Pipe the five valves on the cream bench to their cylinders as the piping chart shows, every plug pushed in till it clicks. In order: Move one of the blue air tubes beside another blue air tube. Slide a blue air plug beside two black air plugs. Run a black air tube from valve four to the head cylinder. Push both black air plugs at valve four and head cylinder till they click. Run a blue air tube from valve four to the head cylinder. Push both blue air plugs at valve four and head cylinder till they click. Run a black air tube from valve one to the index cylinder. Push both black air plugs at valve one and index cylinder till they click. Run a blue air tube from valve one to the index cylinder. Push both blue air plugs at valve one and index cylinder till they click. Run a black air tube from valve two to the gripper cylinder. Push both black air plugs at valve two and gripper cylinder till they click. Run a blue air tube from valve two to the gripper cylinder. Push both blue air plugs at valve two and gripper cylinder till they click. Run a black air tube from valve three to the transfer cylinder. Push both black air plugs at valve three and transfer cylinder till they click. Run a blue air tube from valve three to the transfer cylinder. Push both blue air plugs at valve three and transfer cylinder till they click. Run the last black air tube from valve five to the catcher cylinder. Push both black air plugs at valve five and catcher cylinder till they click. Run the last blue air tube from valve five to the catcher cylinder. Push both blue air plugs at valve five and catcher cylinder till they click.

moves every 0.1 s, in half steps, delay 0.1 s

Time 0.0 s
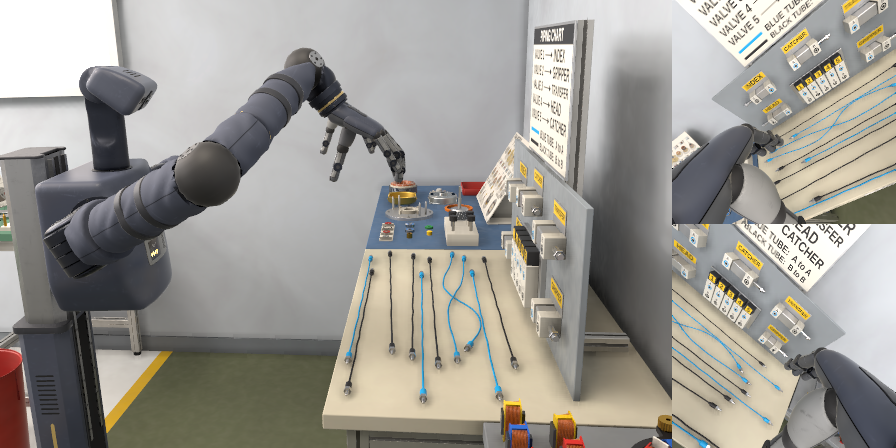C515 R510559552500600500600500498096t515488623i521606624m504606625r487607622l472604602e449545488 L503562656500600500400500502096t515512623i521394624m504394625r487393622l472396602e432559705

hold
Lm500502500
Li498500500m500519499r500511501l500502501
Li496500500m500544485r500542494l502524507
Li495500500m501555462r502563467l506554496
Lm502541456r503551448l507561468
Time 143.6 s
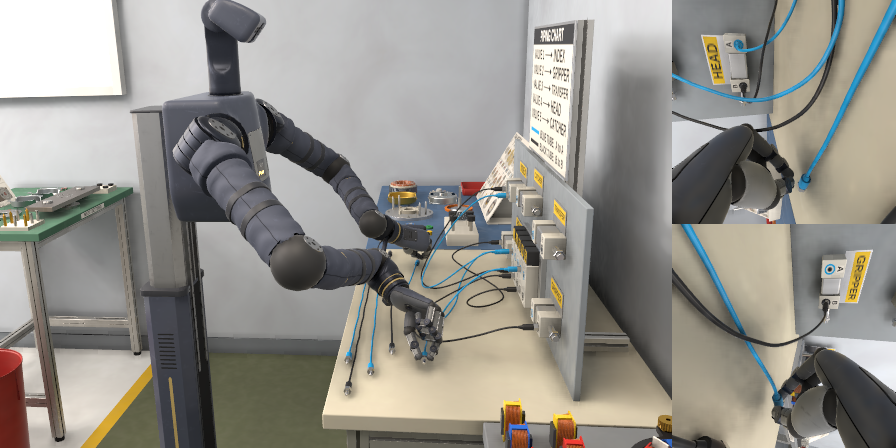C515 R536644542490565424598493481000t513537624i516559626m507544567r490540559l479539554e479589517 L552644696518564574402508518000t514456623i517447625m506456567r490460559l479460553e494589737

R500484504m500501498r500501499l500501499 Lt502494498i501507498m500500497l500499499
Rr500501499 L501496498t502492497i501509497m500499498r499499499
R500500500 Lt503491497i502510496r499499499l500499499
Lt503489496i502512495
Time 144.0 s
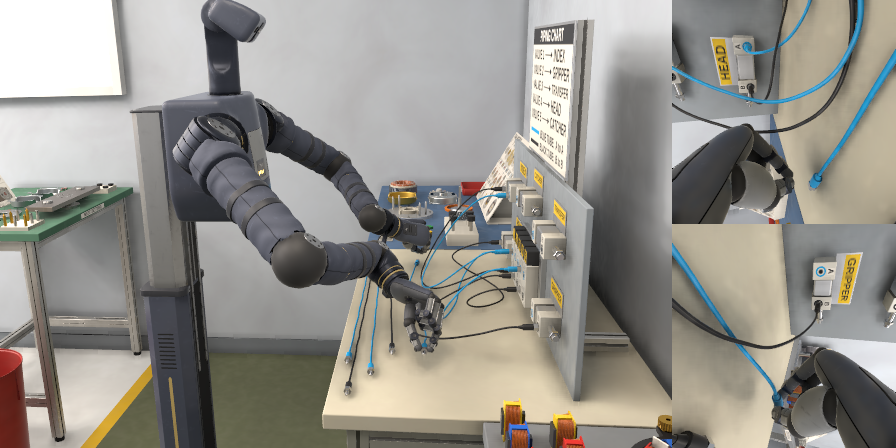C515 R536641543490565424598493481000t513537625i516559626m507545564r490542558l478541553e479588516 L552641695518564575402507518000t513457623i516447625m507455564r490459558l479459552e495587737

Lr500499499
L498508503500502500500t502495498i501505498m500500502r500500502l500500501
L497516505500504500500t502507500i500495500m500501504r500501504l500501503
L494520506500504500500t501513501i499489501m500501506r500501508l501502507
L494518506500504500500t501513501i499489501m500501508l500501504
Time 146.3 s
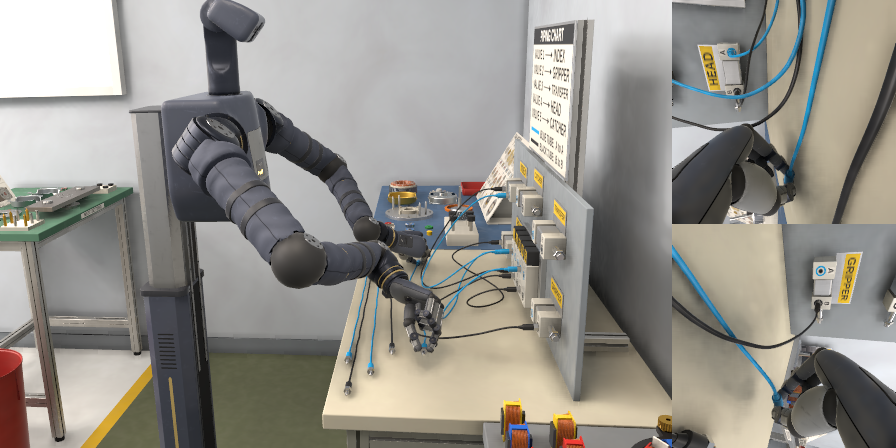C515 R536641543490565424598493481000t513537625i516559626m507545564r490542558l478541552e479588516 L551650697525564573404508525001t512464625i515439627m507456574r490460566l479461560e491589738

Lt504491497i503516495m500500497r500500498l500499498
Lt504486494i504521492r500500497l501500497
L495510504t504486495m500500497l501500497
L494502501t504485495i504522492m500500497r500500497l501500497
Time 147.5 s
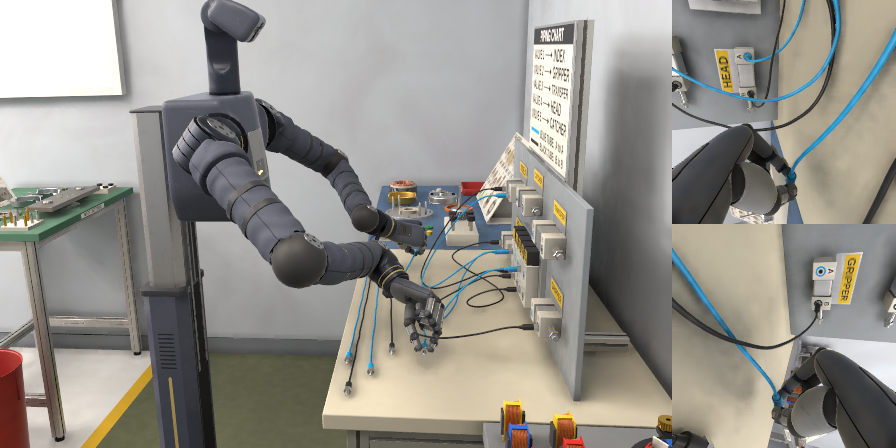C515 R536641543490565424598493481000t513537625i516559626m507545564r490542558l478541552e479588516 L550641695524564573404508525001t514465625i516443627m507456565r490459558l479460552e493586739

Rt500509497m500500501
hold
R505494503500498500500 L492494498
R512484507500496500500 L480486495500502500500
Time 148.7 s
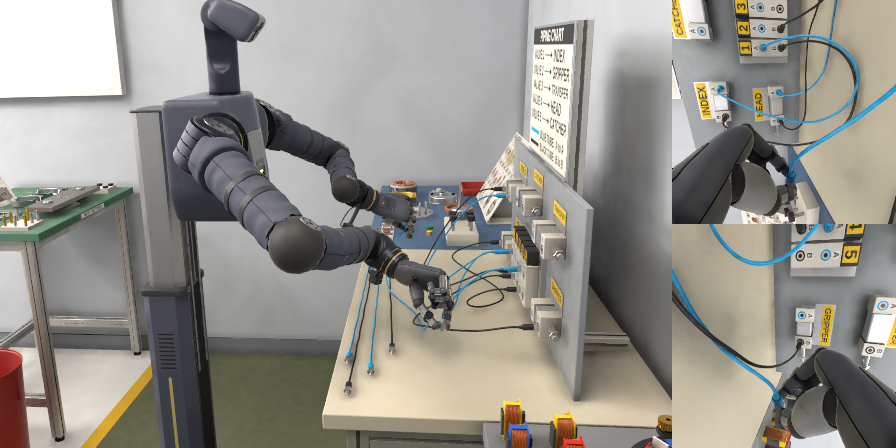C515 R545631548517563425598494518000t512537624i516559626m507545565r490542559l478541553e479579510 L543619682540564566412506547001t514465625i516443627m507455565r490458558l478459552e495579741

R527484514499462502500t502510497r500500499l501500499 L540430438502530501500t502490497i501510497m500500501r500500501
R528488512500464500500t502511497i501490497m500500499r500501499 L543436437502530501500t502489497i502511497l501500501
R529490513500464500500t502512496i501489496m500500498r500501498l500501498 L548446433500532500500t502487496i502513496m500499499r500500499l501500499
R530492512499464502500t502513496i501487496 L553456432499534502500t502486496i502514495
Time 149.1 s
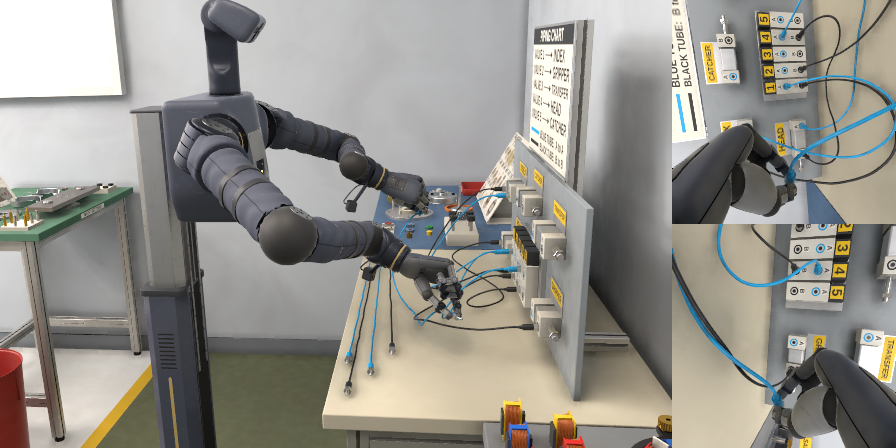C515 R552628552538563433588496547000t512537625i516559626m507545565r490542558l479541553e475572505 L552602666554563555426504568000t513464624i516442627m507455565r490458558l478459553e505572736

R530494512499462502500t502514495i502486495r499501498 L559468431501536503500t502485496i502516495m500500498r500499498l500499499
R532496513501462503500t503515495i503485495 L563484431502536501500t502484495i503517494l500499499e524480480
R533500511501464503500m500500499 L562502433500538500500t502485495e520486479
R534500509502464501500t503514495 L560518436499538502500
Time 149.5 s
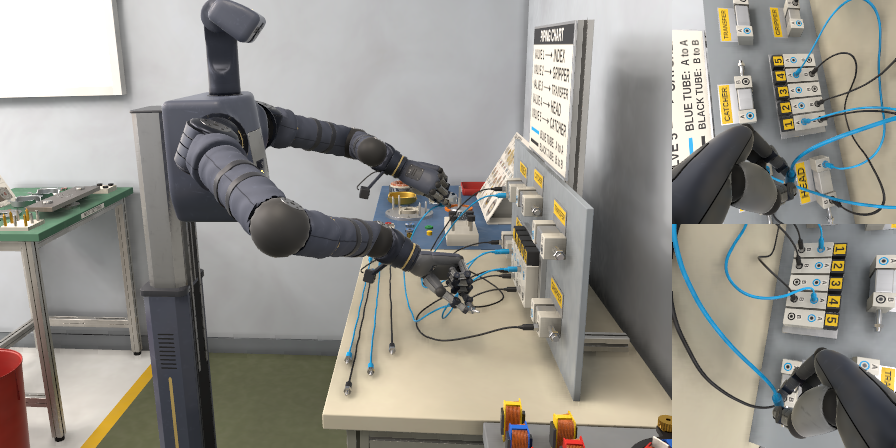C515 R559627555552564443575498567000t512537624i516559626m507545564r490543556l478542551e473569503 L564597652565563543443502582000t513464625i516443627m507455563r490457556l478458551e509569732

R533504508500462500500e498476492 L555530440499538502500i503516494
R533504508499462502500 L547538442500536500500
R535504508499464502500 L539546444502536501500
R535504508501464503500 L531552449501538503500
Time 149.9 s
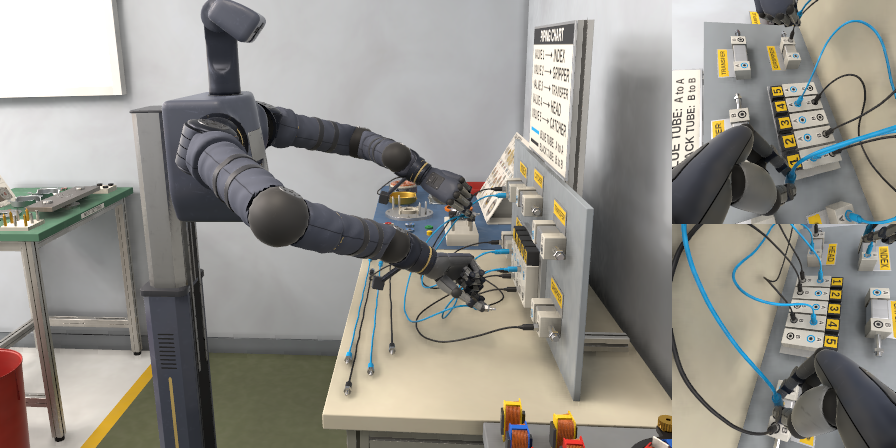C515 R566627557565564459554499584000t512538624i517559626m507545563r489543556l478542551e473564501 L576602638573564524468501595000t512464625i517443627m507455563r490457556l478458551e513568727

R535506505501462503500 L528556454499538502500
R535508505502462501500 L525560459499538502500
R534508502502464501500 L525558466501536503500t504485495
R533510499499466502500t504512496i501487495 L528550473502534501500
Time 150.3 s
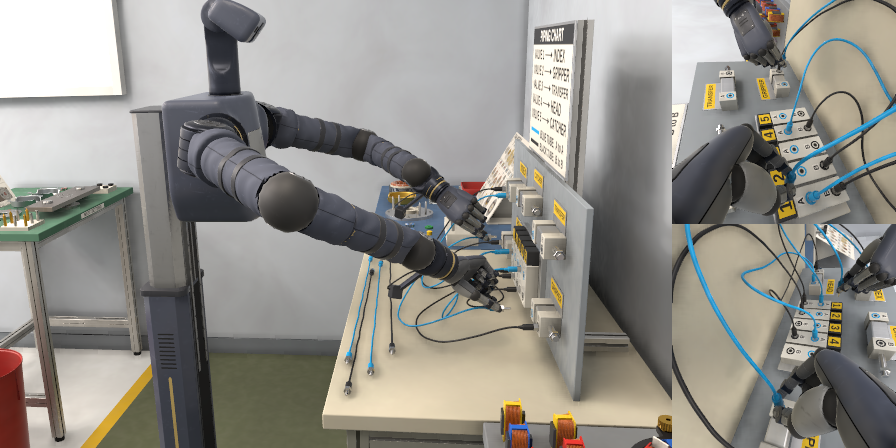C515 R574629559573565478529499596000t512538624i517559626m507545563r489543556l478542551e478559503 L582613627576565504494500600000t512464625i517443627m507455563r490457556l478458551e515569722

R532508498499474502500t504510497i501488496 L529538480500524500500
R529510499t503507498i500492497 L528524489
R519508500i500493498m500500502r500499501l501499501 L518514494t504486496i501513496
R506504501500500500500r500499502 Lt504490497i500509497
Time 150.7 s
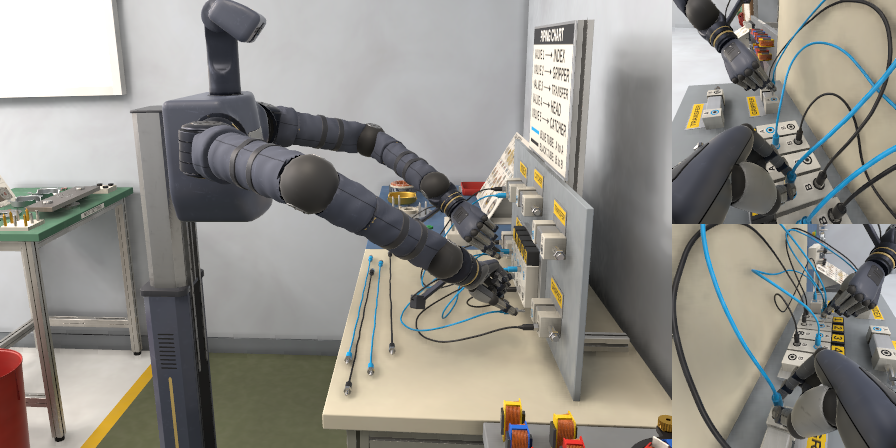C515 R582631559575565491511500599000t513537624i516559626m507545563r489543556l478542551e486554508 L589621621576565491511500599000t512464625i517443627m507455563r490457556l478458551e519565716

Rm499499502l501499502 Lt504492498i500508498m500500501r500500501l500501501
Lt503491497i501509497m500500502r500501501
R498500499 Lr500501502l501501502
Lt501491497
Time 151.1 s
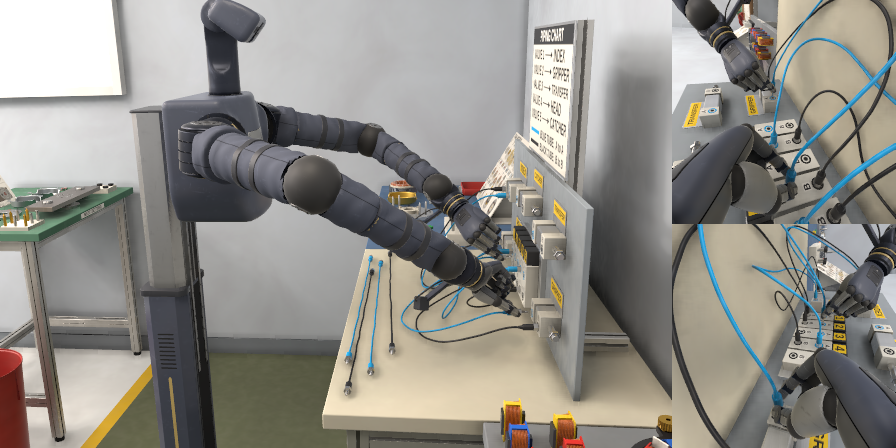C515 R582631559575565491511500599000t514537624i515559626m506544565r490542558l479541553e487554509 L589622621576565491511500599001t515464625i516442627m507455564r490457557l478459552e520565715

hold
hold
R502500501501502503500 L502500501501504503500
R504500500502504508500 L505500503501506503500
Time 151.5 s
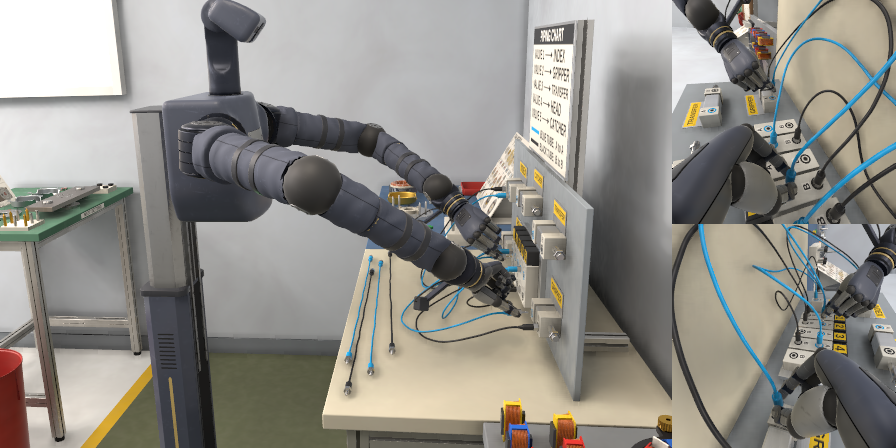C515 R582631559575565491511500599000t514537624i515559626m506544565r490542558l479541553e487554509 L589622621575565491511500599001t514464624i516442627m507455565r490458558l479459553e520565715

R507500500500502507500 L511498502t501490497i502510497m500501501
R509500501 L511502502500502500500t500491497
R510500499 L510500499i501510497
R510498499 L508500498
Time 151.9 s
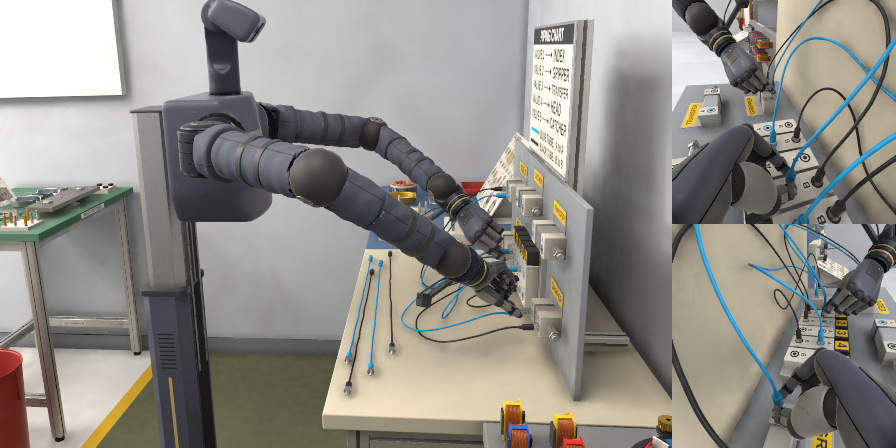C515 R584632559573568491513500599000t514537624i515559626m506544565r490542558l479541553e489552511 L591622622575566489514500599000t514464624i516442627m507456566r490458558l479459553e521560713

Rt500507498i501491497m500500501 Lt502491498
L503498499
R501500498
L502500501
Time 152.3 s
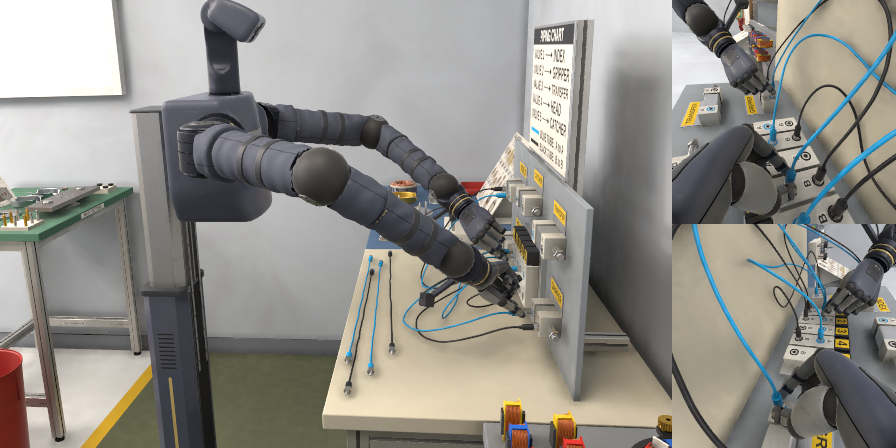C515 R585631559573568491513500599000t513537624i516559626m506544566r490542558l479541553e490551512 L592622621574566489515500599000t514464625i516442627m507456566r490458558l479459553e522559712

Lt500489497i502511497
Lm500499499
Rt501510497i502491497r500500501
R504500500t501514495i502486495m500500499r500500499 L504500500t501485495i503516495r500500499
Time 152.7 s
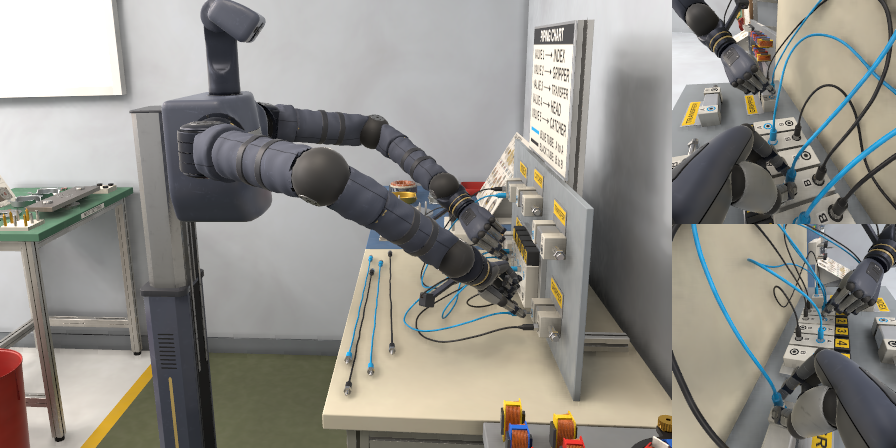C515 R585631559573568491513500599000t513536624i516559626m506544566r490542558l479541553e490551512 L592622621575566489515500599000t514464625i516442627m507456566r490458558l479459553e522559712

R507502500t501516495i502485495m500501498l500501499 L508502498t502479492i504522492m500500499l500499499
R514502497i502485495r500501498l500501498 L515504498t502476490i504525489r500499498
R519502495t501518493i503482493m500501498r500501498 L518506497t502474489i499527488m500500498l500499499
R518502497t502521492i504479492 L517504496t503472488i496528486l500500499
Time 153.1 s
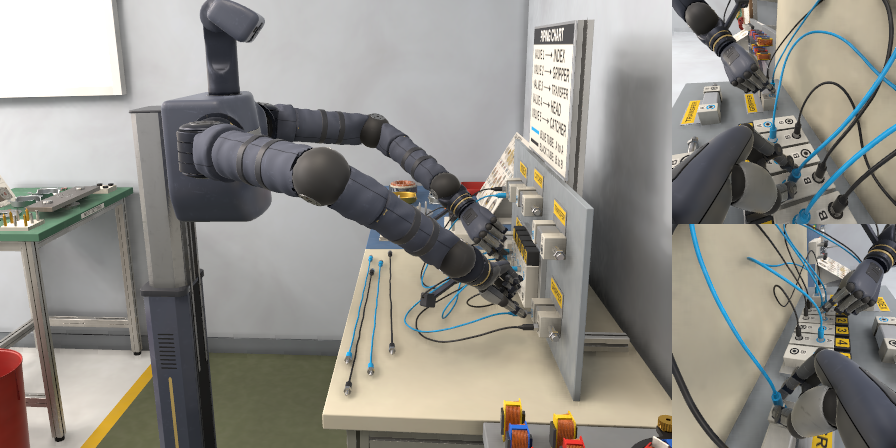C515 R586632559573568491513500599000t513537624i516559626m506545564r490542557l478541552e491552513 L593622622575566490514500599000t514463624i526445627m507455564r490458558l478459552e522558711

Rt502524490i504476490 Lt507470486i503532484r500500499
Rt503526489i505473488
Rt503528487i502471486
Rt503529486i503470485
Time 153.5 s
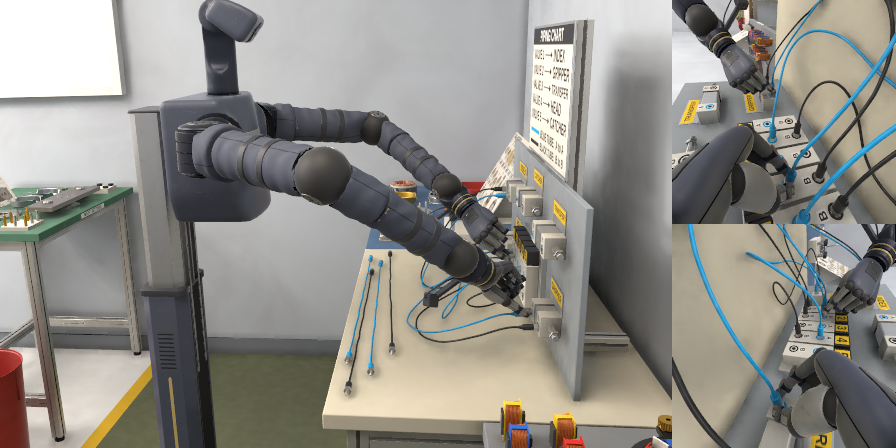C515 R587631559573568491513500599000t513538624i518558626m506545563r490543556l478542551e492552514 L594622621574566489515500599000t512463624i517443627m507455563r490457556l478458551e523556710

hold
R508504498500498500500t503521492i503478491 Lt505478491i503523490
R501504498501490494500t501506498i501493498 L504504500499506497500t502493498i501507498
R496504500499484490500t500499500i500501500 L499504502500510496500t500501500i499499500
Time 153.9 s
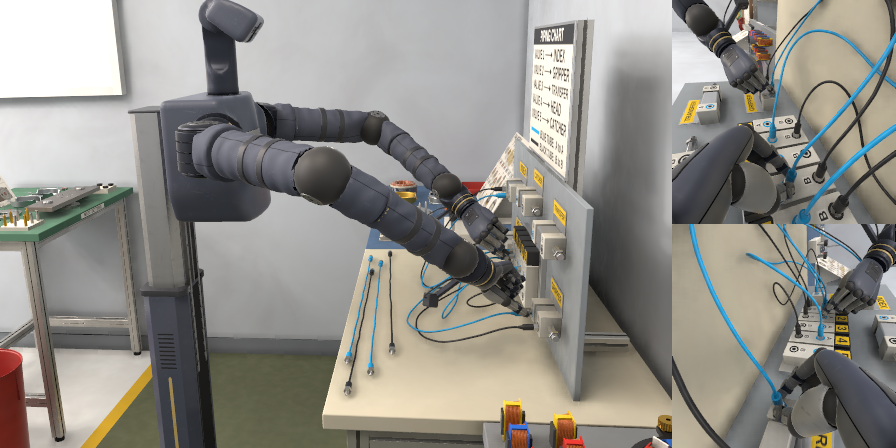C515 R587631559573568491512500599000t513538624i517558626m506545563r490543556l478542551e492552514 L594622621574566489515500599000t512463624i517443627m507455563r490457556l478459551e523556710

R494504501500488493500t500498500i499502500 L497506501499506497500t499502500i498498500
Rt500497500i499503500 Lt500503500i499497500
Rt500496500i499503499m500500501r500500501 Lt500504500i499496499m500500501r500500501
Rt501495500i499503499m500501503r500498504l500499504 Lt502507500i499494498m500500504r500502504l501501504
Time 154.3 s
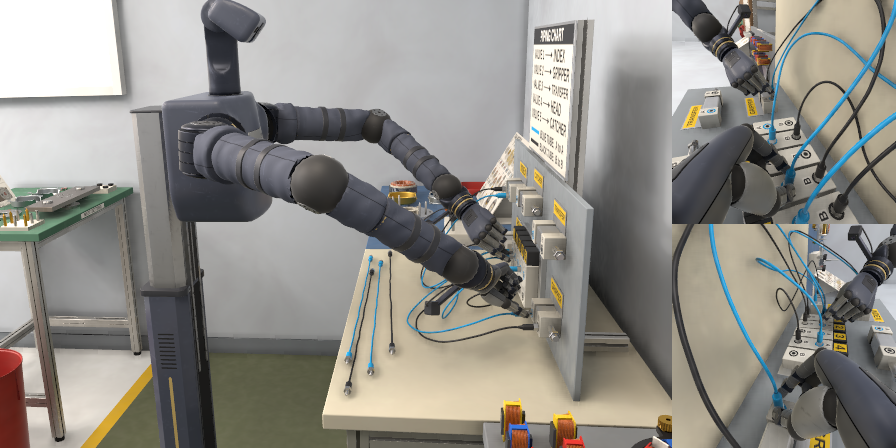C515 R586632559576564497505500600003t512535624i516561626m506545563r490543556l478542551e489554512 L593622622575564486519500598003t511465624i516440627m507455563r490457556l478459551e523555711

Rt502496500i499501499m500499506r500499503l500499503 Lt503505500i499497499m500501504r500501503l500501503
Rt502500500i499499500m500498510r500499507l501498505 Lt503499500i500501499m499501508r500501507l501502506
Rt501505500i500495500r500499507l501498506 L499498497t502494500i500505500m499501508r500501507l501501506
R500502500498500499500t501505500l501499505 L499496497i500506500
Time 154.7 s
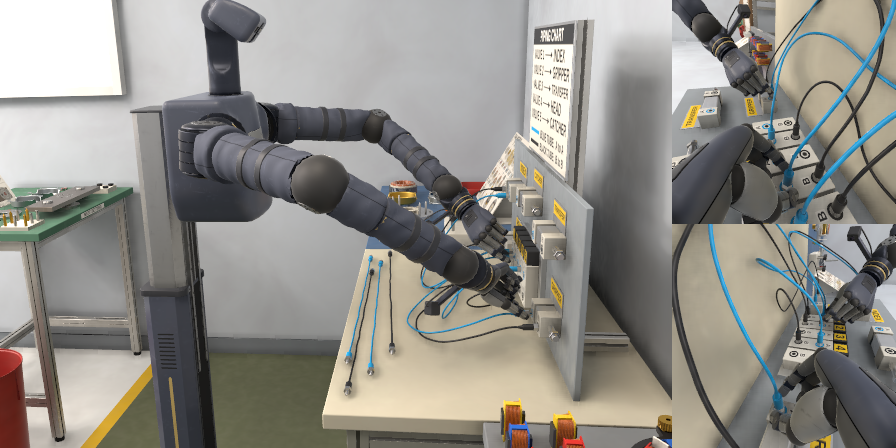C515 R586632559576564497505499600007t514531624i515563625m506544569r490541561l478540555e489554512 L593623621575564486519500598009t514471624i516436626m507456568r490459561l478460555e523555710

Rt501504500i501494500 Lt500495500i500505500l500500502
Rt501500500i500499500 Lt500501500i501506500
Rt501510497i502489496m500500499r500500498l500500499 Lt500495498i501506498
Rt503521492i504479491m500500497r500500497l500500497 Lt502484494i503516493m500500497r500500497l500500498
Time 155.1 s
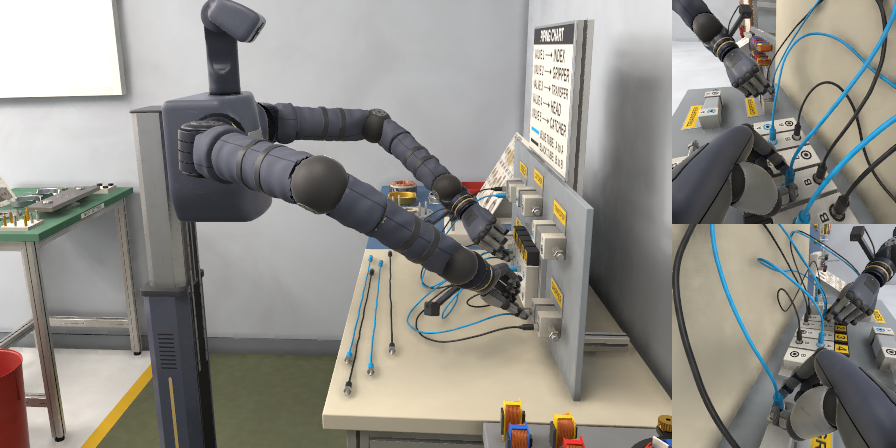C515 R586632559577564496505500600002t515535625i516559626m506543574r490540566l479539560e489555512 L593622621575564486519500598002t515466625i516441626m506457574r490460566l479461560e523554710

R503500499t503527488i505473487l501500497 L503500499t503473489i504523488
R504498500m500500497r500500497l501501497 L506500499t503471488i504525488m500500497r500500497l501500497
R507498500t503526489i503473487m500500497r500500497l501501497 L508498498t503472488i504524488m500500497r500500497
R513500498m500500497 L513500498m500500497r500500497l501499497
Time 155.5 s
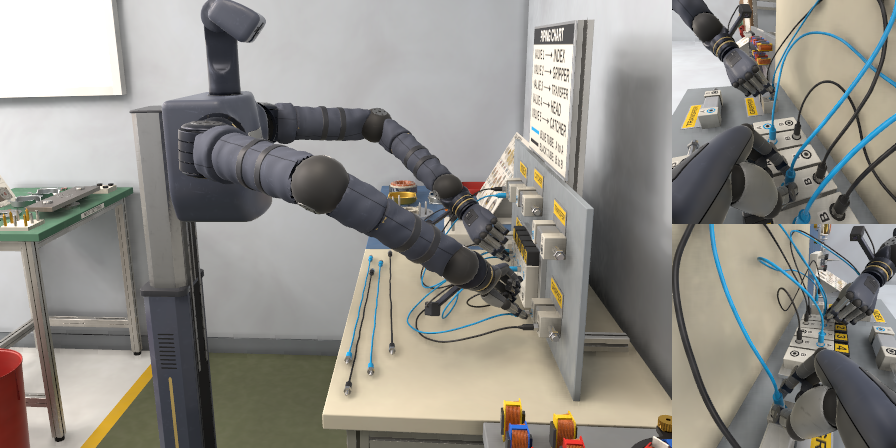C515 R586632559577564496505500600000t515537624i517558625m506543571r490540563l479539557e490555512 L594622621575564486519500598000t516465624i518444625m506457571r490460563l479461557e524554709

R517500496m500500497r500500497l500500498 L518500497i503525488m500500497r500500497
R519500495 L520500498t502474489m500500497r500500497l500500498
R525500494m500500497r500501497l500500498 L523500500m500500497l500500498
R528502493 L526502500m500500497r500499497l500500498
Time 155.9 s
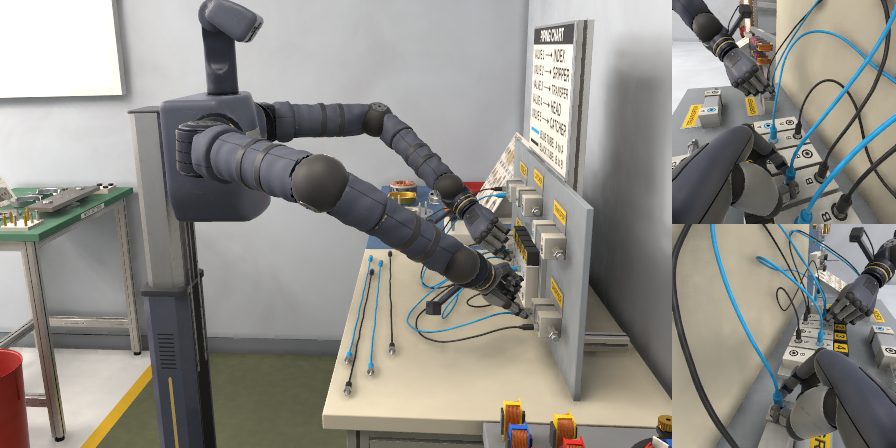C515 R587632559576564497504500600000t516537624i517558625m506544567r490540560l479540554e491555513 L594622621575565485519500598000t518464624i517444625m506456568r490460560l479460554e525550706

R528502493m500500497r500501498l500501498 L529502499
R529502492 L531504500t499474489m500499497l500499498
R524502491 L526502500
Rt500525488m500501498r500501499l500501499 Lt500474488i504525487r499499499
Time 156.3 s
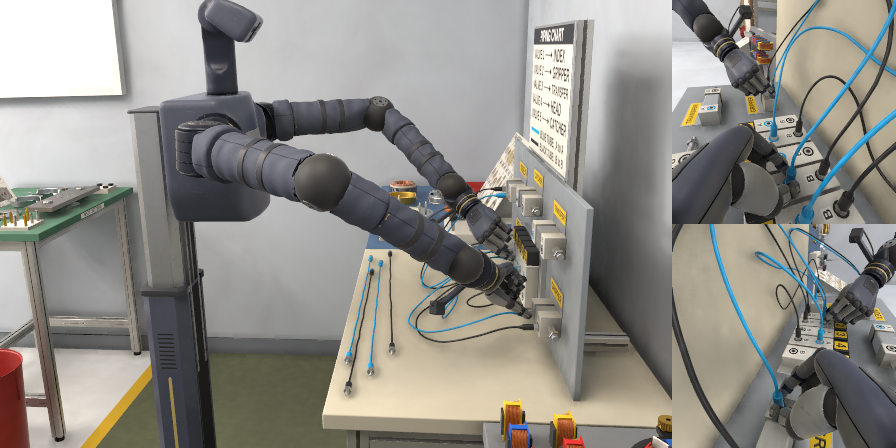C515 R588632559576565497504500600000t517537624i517558625m506544564r490541557l478541552e492555514 L596622621575565485519500598000t519464624i517444625m506456564r490459557l479460552e526546702

R518504494 L517504499
R507504497 L507504500
R498502499 L500504500i505525488r500498499l500499500
R493502500 L493502500
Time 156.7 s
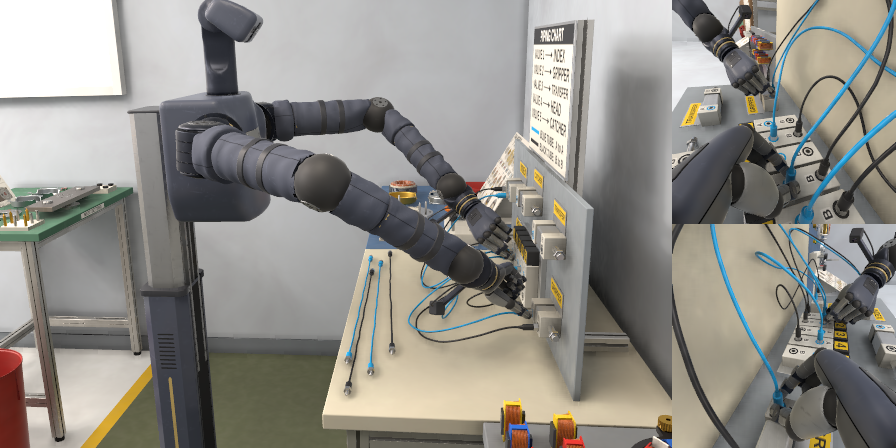C515 R588632559577564497504500600000t517537623i517558625m506545562r490542556l478542551e491555514 L596622621575565486519500598000t519464624i516444625m506455563r490458556l478459551e525548704

R493502500 L493502500
L494500501
hold
L496500500
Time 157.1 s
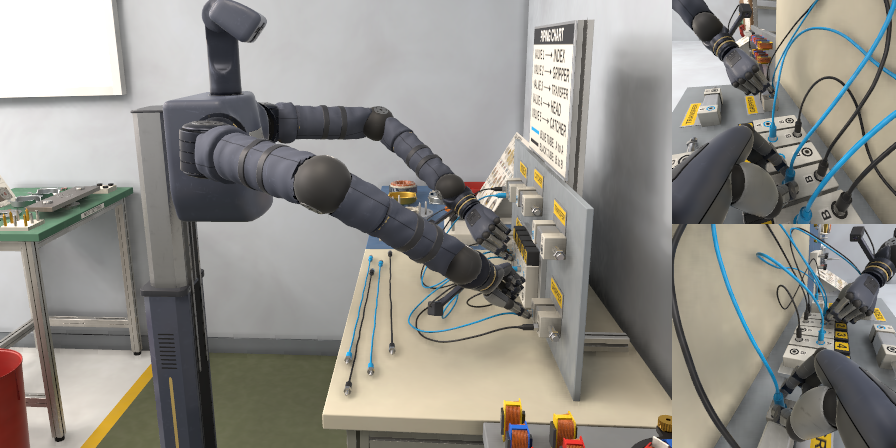C515 R588632559577564496505500600000t515537623i516558625m506545562r490542556l478542551e490555512 L595622621575564486519500598000t517464624i516443625m506455563r490457556l478458551e524552708

Rt503524490i504474488r499501499 Lt503475490i505525488
Rt501512496i502487495 Lt501488496i502512495
R497498501t500499500i499500500r500499500 L498500499t500501500i500499500
R493492500t500498500i499502500r501499501 L493492500t500501500i500498500
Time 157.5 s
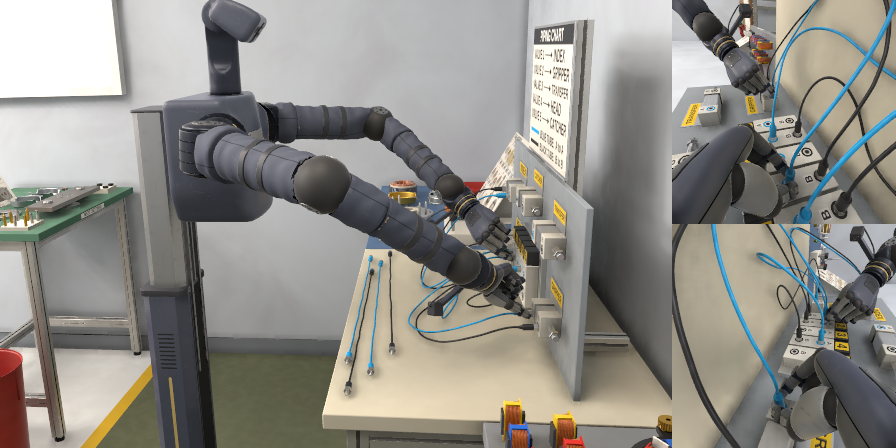C515 R588632559577564496505500600000t515537623i517558625m506545562r490543556l478542551e490555512 L595622621575564486519500598000t517465624i516443625m506455563r490457556l478458551e524553708

R486480501500502500500t500498500i500503500 L482478506500498500500t500502500i500497500
R479468504500510500500t500497500i500503500 L471464513500492500500t500502500i499497500
R472462507501520498500 L464452525500480500500i499497500m500500501r500501501l500500501
R467464508501528498500t500497500m500499505r500499502l500498504 L458444538498470499500t499502500i499497500m500501505r500502504l501502503
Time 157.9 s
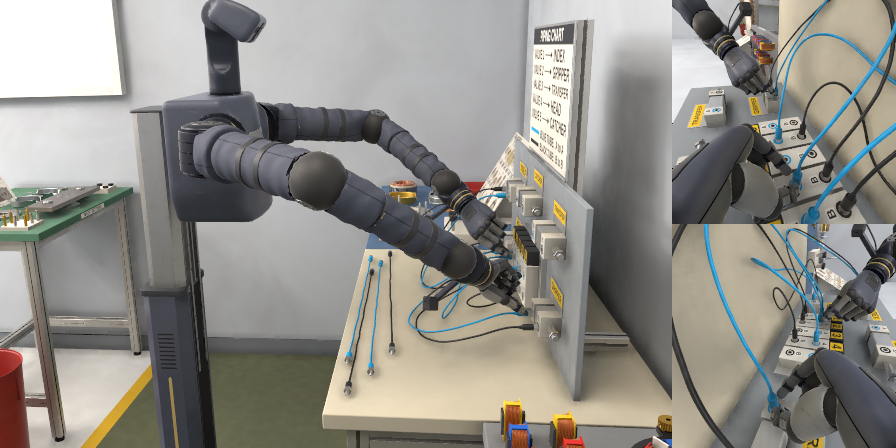C515 R585629559576564494508500600004t514534624i516561626m506545562r491542557l478542551e488552510 L592618622575565488516500599005t517467624i516440625m506455563r490457556l478458551e521557714

R458470507503532499500m500499504r499499506l500499503 L455438547499464497500m500501504r500501503l501503504
R454476507503534499500m500499508l501498506 L450438551499464497500t499501500m500501507r500502506l500501504
R450484505501534498500t501499501m500500504 L448440555499462497500r500501504l500500503e473502540
R449490504498532499500r500500502l500500503 L445450560498462499500m500499504r500500504l500500503e474496538
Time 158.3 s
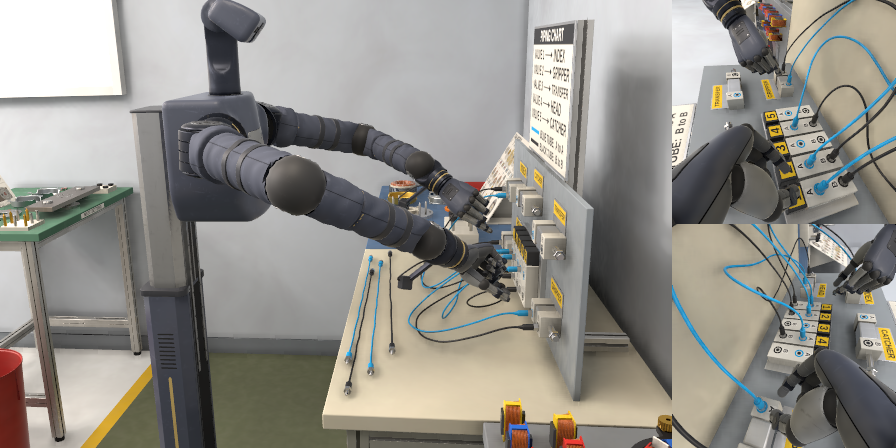C515 R576622560574564478530498595007t514531624i516563626m507543567r490541562l478540555e479554503 L582606632577564505492501600007t516469624i515437625m506457568r490459560l478460555e514566726

R447494505500534500500m500500502r500500502l500500502 L444460564498462499500m500499503r500500502e474494538
R449498506501534498500i499500500r500500502l500500502 L444474572500464500500m500500502r500500502l500500502
R451504507501534498500m500500502r500500502 L446488577500464500500m500500502r500500502
R450506505501534498500m500500502 L446506580500462500500m500500502r500500502l501500501
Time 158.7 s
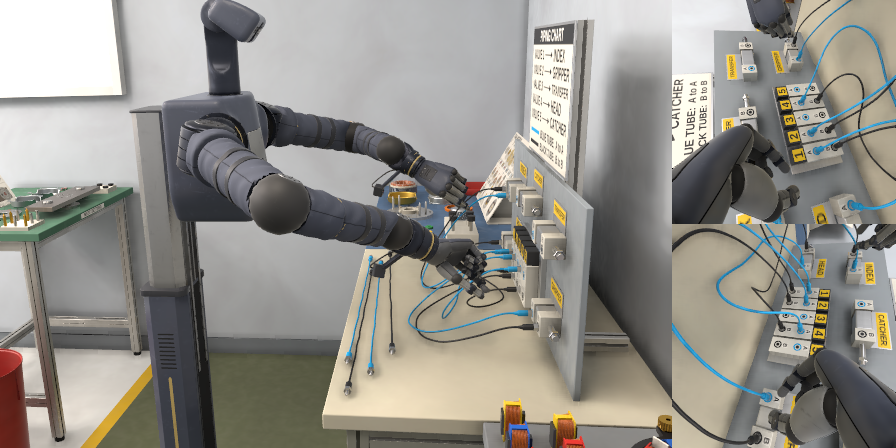C515 R565620560566564461553498585007t515530625i516563626m507543571r490541564l478539558e473560501 L570596647573563525466503594008t516469624i515437625m506456572r490459564l478460558e507565735

R450508505501534498500m500500502 L448520581500462500500
R450510505499534497500m500500502 L451532580500462500500
R452510506498534499500 L454544579500462500500l500501501
R452512506500534500500 L456550579502462501500e468512525
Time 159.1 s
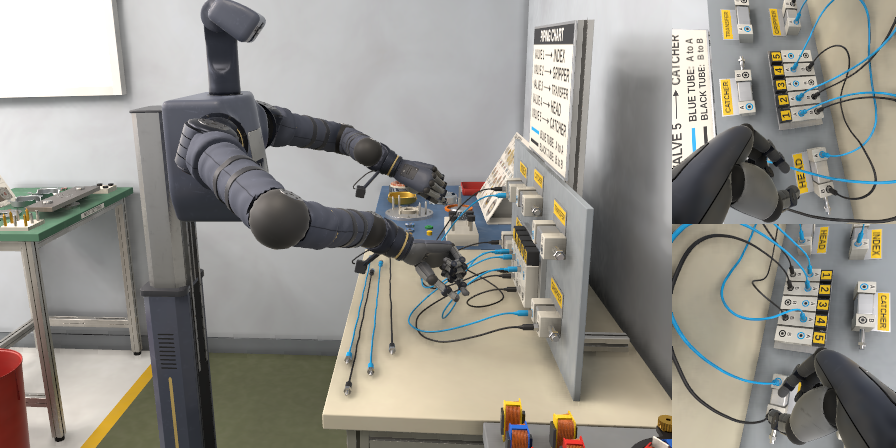C515 R554622561556563446572496569007t515530625i515563626m507543573r490541565l478539559e474567502 L559599665565563543441505581008t516469624i515437625m506456574r490459566l479460559e499568743

R453512504501534498500 L459552578501464503500
R453516504501534498500 L459554578499464502500
R453516504500534500500e523532531 L461556579500464500500
R456518503500534500500e524532533 L463554580500464500500
